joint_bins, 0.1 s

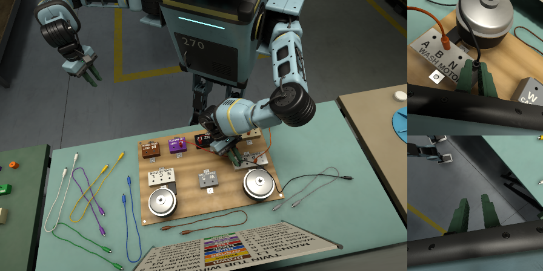R joints 116 73 -93 117 -75 91 -46, 378 -339 237, 0 15 -99, 100 1 0, 23. L joints 107 24 -132 116 60 -99 -18, 406 267 52, 32 68 -66, 89 -45 -3, 12. Torso joints 501. Base. Camera 763 323 916, -42 -23 -88, -41 91 -5

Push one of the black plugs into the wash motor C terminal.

128 128 128 128 128 128 128 52 129 129 129 130 129 127 128 1 128 128 128 128
